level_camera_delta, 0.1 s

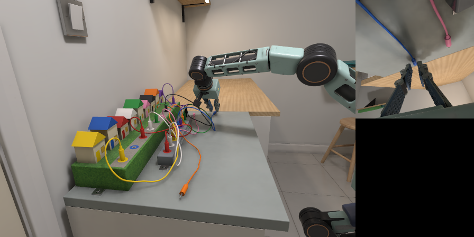R 155 265 948, 29 71 64, -91 0 41, 18. Base. Camera 303, -2 31 95, 100 5 0

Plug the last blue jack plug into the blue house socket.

R503514508500500500500 B500500500
